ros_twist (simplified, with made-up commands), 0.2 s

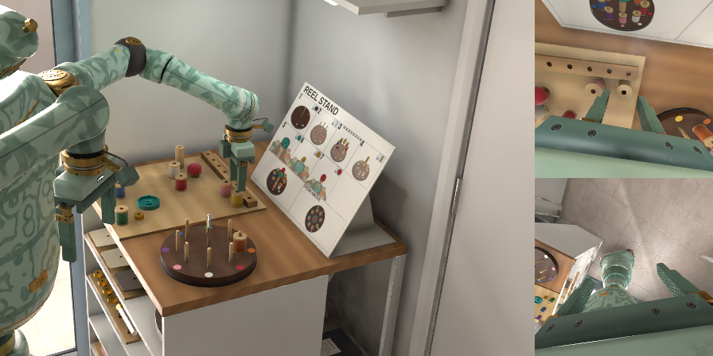R 375 -167 366, 0 0 -100, 0 -100 0, 110. L 342 590 79, 1 0 -100, 64 -77 0, 48. Base. Camera 980 -1145 1086, -27 84 -47, 94 33 5

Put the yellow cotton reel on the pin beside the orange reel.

right_twist: {linear: {x: 0.000, y: 0.000, z: 0.000}, angular: {x: 0.00, y: 0.00, z: 0.00}}
right_gripper: {position: 0.110}
left_twist: {linear: {x: -0.002, y: 0.001, z: -0.008}, angular: {x: 0.00, y: 0.00, z: 0.00}}
left_gripper: {position: 0.048}
cmd_vel: {linear: {x: 0.000, y: 0.000}, angular: {z: 0.00}}
